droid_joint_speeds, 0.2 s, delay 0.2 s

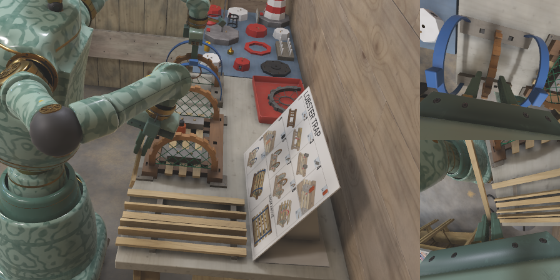R joints 135 61 -113 120 -101 121 -75, 379 -279 207, -31 0 -95, 95 0 -31, 7. L joints 126 67 -114 109 -115 102 8, 478 359 135, 0 0 -100, 0 -100 0, 36. Torso joints 227. Base. Camera 506 -1212 956, 3 80 -60, 100 3 9

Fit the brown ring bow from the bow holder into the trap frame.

[0.00, 0.00, 0.00, 0.00, 0.00, 0.00, 0.00, 1.00, 0.00, 0.00, 0.00, 0.00, 0.00, 0.00, 0.00, 1.00, 0.000, 0.000, 0.000, 0.00]
